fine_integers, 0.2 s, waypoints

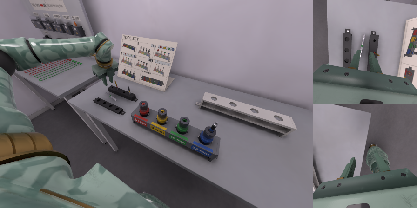R 314 -403 1053, 0 0 -100, -92 -40 0, 55. L 471 513 979, 6 32 -94, 99 -15 1, 26. Base. Head 28 46. Camera 163 38 1311, 61 33 -72, 48 -88 0
31357,-40262,105297,26218,-17241,-36,5514,47144,51330,97918,-22041,-18905,-3793,2600,0,0,0,4972,7986

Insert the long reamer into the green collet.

31370,-40265,105288,26218,-17238,-34,5514,46396,51582,94511,-21427,-18196,-4962,2600,1,-4,3,4946,7986
